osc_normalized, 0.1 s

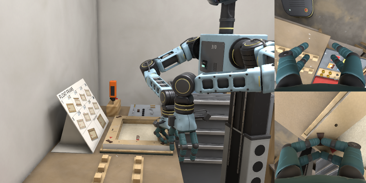R 317 15 14, 2 -1 -100, 47 -88 2, 1, tips 19 -8 109, 19 9 109, -19 6 108, -19 -7 108. L 391 337 136, 0 0 -100, 0 100 0, 59, tips 18 38 131, 19 -38 131, -19 -38 131, -19 38 131. Base. Camera 716 1031 503, -24 -95 -22, -97 24 1

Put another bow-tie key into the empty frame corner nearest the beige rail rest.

[-0.001, -0.003, 0.019, 0.003, 0.006, -0.007, 0.97, 0.000, -0.013, 0.003, 0.000, 0.013, 0.003, 0.000, 0.010, 0.003, 0.000, -0.014, 0.009, 0.000, 0.000, 0.000, 0.000, 0.000, 0.000, -0.07, 0.000, 0.000, 0.000, 0.000, 0.000, 0.000, 0.000, 0.000, 0.000, 0.000, 0.000, 0.000, 0.000, 0.000, 0.000]
